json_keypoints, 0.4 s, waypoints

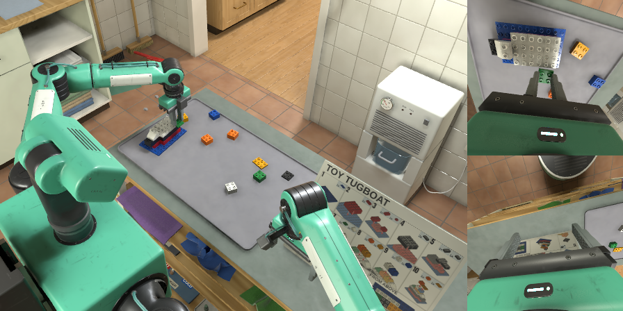R 405 -276 255, 0 0 -100, 0 100 0, 110. L 621 436 91, 0 -1 -100, 99 11 0, 25. Base. Camera -74 -566 1158, 49 50 -72, 72 -69 1
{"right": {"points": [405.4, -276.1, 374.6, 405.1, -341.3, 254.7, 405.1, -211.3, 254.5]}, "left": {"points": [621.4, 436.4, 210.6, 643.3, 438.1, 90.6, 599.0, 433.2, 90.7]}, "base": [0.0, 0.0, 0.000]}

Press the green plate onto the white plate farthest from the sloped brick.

{"right": {"points": [405.5, -276.4, 374.9, 405.2, -341.4, 254.9, 405.2, -211.4, 254.9]}, "left": {"points": [621.3, 481.8, 204.9, 636.4, 484.1, 84.9, 605.5, 478.3, 85.0]}, "base": [-0.2, 0.0, 0.000]}
